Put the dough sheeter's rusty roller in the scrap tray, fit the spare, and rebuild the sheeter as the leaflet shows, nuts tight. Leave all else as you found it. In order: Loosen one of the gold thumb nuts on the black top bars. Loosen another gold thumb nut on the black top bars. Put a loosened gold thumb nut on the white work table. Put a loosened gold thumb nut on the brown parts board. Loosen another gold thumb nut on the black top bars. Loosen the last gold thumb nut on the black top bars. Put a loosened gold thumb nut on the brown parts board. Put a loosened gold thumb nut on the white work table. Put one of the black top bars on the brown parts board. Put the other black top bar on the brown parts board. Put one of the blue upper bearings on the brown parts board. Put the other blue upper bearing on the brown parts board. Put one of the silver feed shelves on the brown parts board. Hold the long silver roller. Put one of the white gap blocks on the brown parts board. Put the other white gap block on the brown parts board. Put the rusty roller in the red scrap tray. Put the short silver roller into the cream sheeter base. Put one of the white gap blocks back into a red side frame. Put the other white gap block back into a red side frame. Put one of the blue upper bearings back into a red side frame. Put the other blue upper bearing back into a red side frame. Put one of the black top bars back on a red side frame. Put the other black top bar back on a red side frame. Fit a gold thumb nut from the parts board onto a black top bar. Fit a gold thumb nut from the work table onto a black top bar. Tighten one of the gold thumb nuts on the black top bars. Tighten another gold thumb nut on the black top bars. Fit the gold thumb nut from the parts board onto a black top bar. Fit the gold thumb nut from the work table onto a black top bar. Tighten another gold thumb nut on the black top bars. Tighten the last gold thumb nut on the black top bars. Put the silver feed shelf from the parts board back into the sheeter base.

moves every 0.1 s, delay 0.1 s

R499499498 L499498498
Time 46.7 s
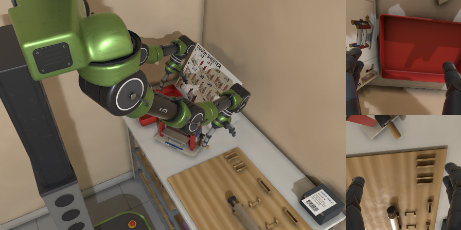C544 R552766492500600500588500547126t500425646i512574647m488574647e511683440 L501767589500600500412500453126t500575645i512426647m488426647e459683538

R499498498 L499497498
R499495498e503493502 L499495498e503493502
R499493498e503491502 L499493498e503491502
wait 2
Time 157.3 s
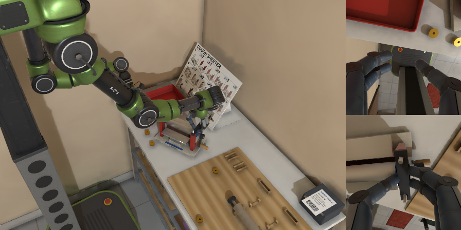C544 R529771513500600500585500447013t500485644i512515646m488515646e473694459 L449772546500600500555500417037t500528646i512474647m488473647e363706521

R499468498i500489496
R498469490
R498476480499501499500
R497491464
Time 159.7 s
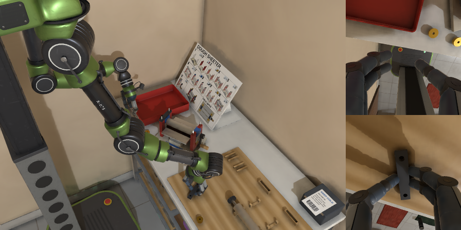C544 R524799447500600500585500447013t500485645i512515646m488515647e464701435 L449772546500600500555500417037t500528646i512474647m488473647e363706521

R499500500500499500500t500510496i500491497m500491496
Rt500503499i500497499m500497499
Rt500499500i500501500m500501500
R499498500501499500500t500498500i500502500m500502500
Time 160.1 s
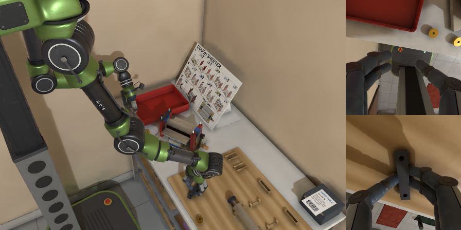C544 R524799447500600500585500448014t500485645i512515646m488515646e464701435 L449772546500600500555500417037t500528646i512474647m488473647e363706521

R499492500t500497500i500504500m500504500
R498484502t500497500i500505500m500505500
R495473511500500499500t500494500i500505500m500506500
R490467522499500499500i500504500
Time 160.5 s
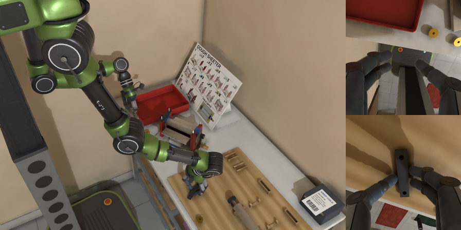C544 R524798447500600501586501449020t500481645i512519646m488518646e463702435 L449772546500600500555500417037t500528646i512474647m488473647e363706521

R484466538
R479468550
R477471559500499500500
R477472562
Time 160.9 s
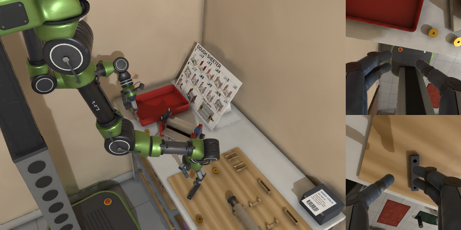C544 R521787457501600499586499449029t500476645i512522646m488522646e454704437 L449772546500600500555501417037t500528646i512474647m488473647e363706521

R477474564
R477475564
R477475565502499501500
R477475565
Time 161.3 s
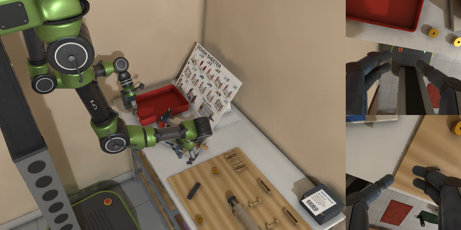C544 R514779477501600499586499449029t500476645i512522646m488523646e449705440 L449772546500600500555501417037t500528646i512474647m488473647e363706521

R477475565
R477476565
R477476565501500501500
R476477565
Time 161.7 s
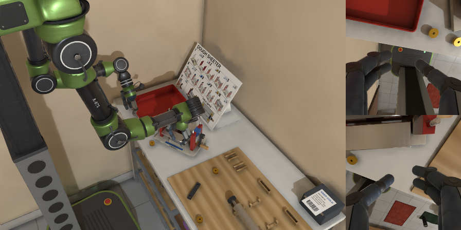C544 R506771498500600500587499450030t500476645i512522646m488523646e449705444 L449772546500600500555501417037t500528646i512474647m488473647e363706521

R476478565
R476479565501501501500
R476483563
R477488558501502500500
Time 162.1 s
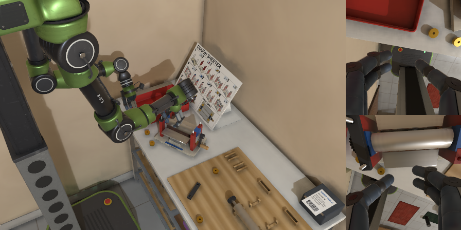C544 R499764519500600500587500450030t500476645i512522646m488523646e451703451 L449772546500600500555500417037t500528646i512474647m488473647e363706521

R481499544501502500500
R487509529501503499500
R493511514
hold
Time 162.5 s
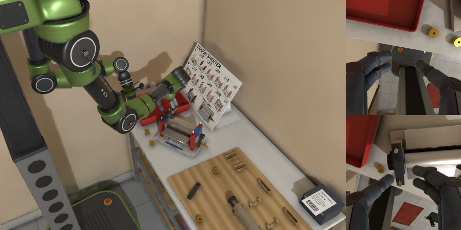C544 R493763535500600500585500448030t500476645i512522646m488523646e453701459 L449772547500600500555500417037t500528646i512474647m488473647e363706521

hold
hold
R499500499
hold
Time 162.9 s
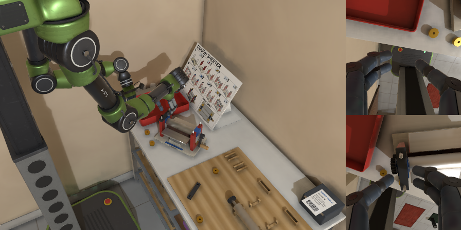C544 R492765536500600500585500447030t500476645i512522646m488523646e453701459 L449772546500600500555500417037t500528646i512474647m488473647e363706521

hold
R499507499
R499513499
R499518499
R500518500500500500500
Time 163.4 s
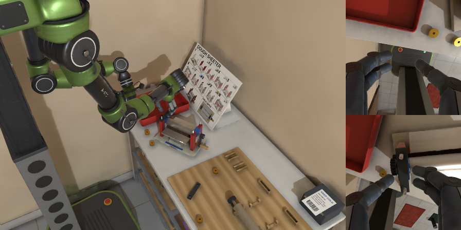C544 R492767536500600500585500447030t500476645i512522646m488523646e453701459 L449772546500600500555500417037t500528646i512474647m488473647e363706521

R499513500
hold
hold
hold
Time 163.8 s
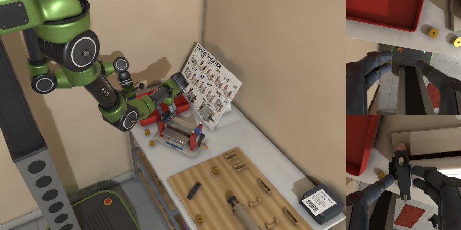C544 R492771536500600500585500447030t500476645i512522646m488523646e454700460 L449772546500600500555500417037t500528646i512474647m488473647e363706521

Rt500503500i500496500m500496500
Rt500511500i500490500m500489500
Rt500503499i500498499m500497499
Rt500501500i500498500m500498500
Rt500504500i500496500
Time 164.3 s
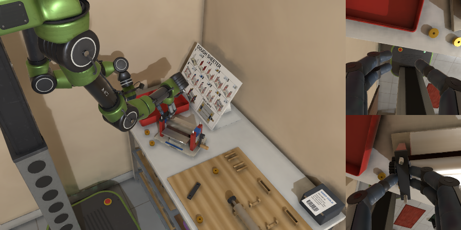C544 R492771536500600500585500447018t500482645i512517646m488517646e454700460 L449772546500600500555500417037t500528646i512474647m488473647e363706521

Rt500503501i500497501m500501501
Rt500504500i500496500m500501500
Rt500502499m500497499
Rt500507497i500493497m500493498
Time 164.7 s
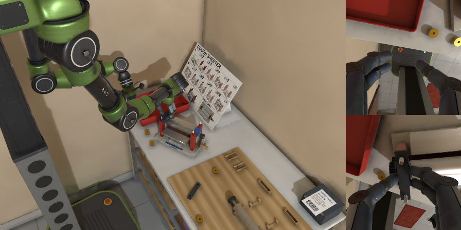C544 R492771536500600500585500447016t500484646i512516647m488518647e454700460 L449772546500600500555500417037t500528646i512474647m488473647e363706521

Rt500512494i500489495m500489496
R500498499t500513494i500488495m500490496
R500490499t500513495m500490497
R500481499
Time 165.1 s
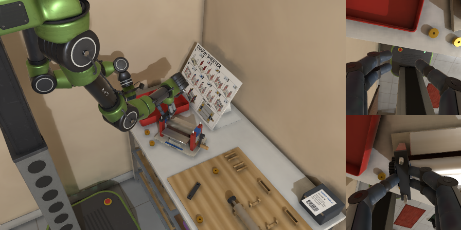C544 R492771536500600500585500447013t500485644i512515646m488515646e454700460 L449772546500600500555500417037t500528646i512474647m488473647e363706521

R499473499
R500470497m500490496
R504477486500499501500
R511488471501498502500
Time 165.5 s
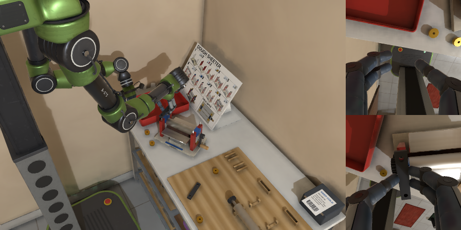C544 R492763536500600500585500447013t500485644i512515646m488515646e453701459 L449772546500600500555500417037t500528646i512474647m488473647e363706521

R517500455
R522508443
R524513436500500501500
R525516433500501501500
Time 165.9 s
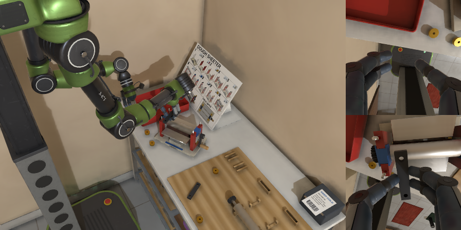C544 R498763522498600501586502448013t500485644i512515646m488515646e452703453 L449772546500600500555500417037t500528646i512474647m488473647e363706521

R525517433500502500500
R525519433499503500500
R525519434499504499500
R524520434499504499500
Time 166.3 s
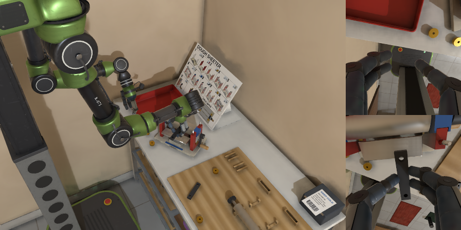C544 R506769501498600502584503447013t500485644i512515646m488515646e450704445 L449772546500600500555500417037t500528646i512474647m488473647e363706521

R524520434499504499500
R524521434499505499500
R524521433499505499500
R524520433499506499500
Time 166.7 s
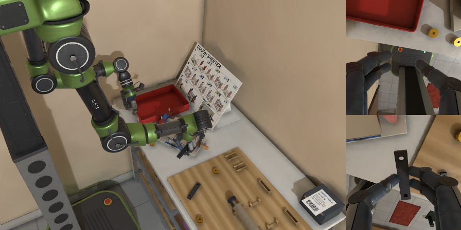C544 R514776480498600502582503442013t500485644i512515646m488515646e450705440 L449772546500600500555500417037t500528646i512474647m488473647e363706521

R524520433498506499500
R524520433498506499500
R524520434498506499500
R524520434499507499500
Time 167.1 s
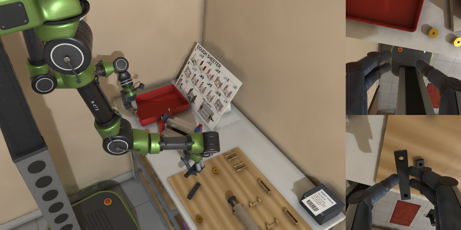C544 R523783459499600501578502437013t500485644i512515646m488515646e453704437 L449772546500600500555500417037t500528646i512474647m488473647e363706521

R524521434499507499500
R523522436499507499500
R520525445499507499500
R515527458499507499500
